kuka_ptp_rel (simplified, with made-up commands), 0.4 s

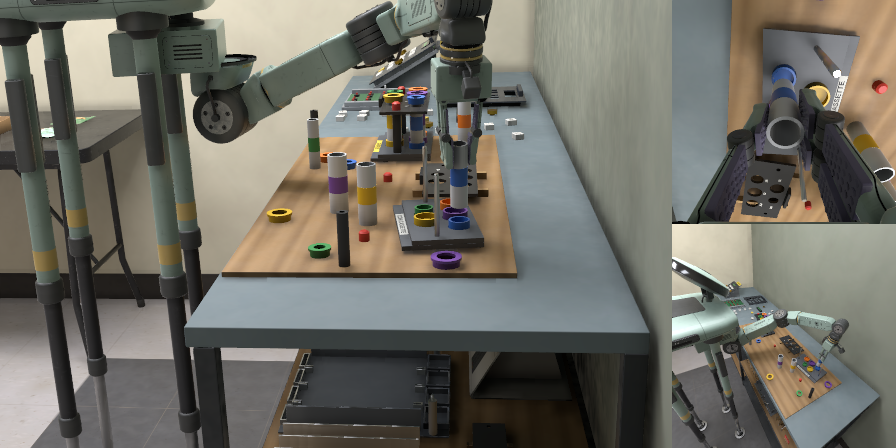R joints 19 116 91 59 69 109 9, 619 -444 153, 0 12 -99, -100 -4 0, 25. Torso joints 573. Base. Camera 385 -1836 502, 2 95 -31, 100 -4 -5

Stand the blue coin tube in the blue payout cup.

PTP_REL {A1 0.38, A2 -1.27, A3 0.45, A4 -0.49, A5 0.11, A6 -0.42, A7 0.28}
GRIP(0.7)
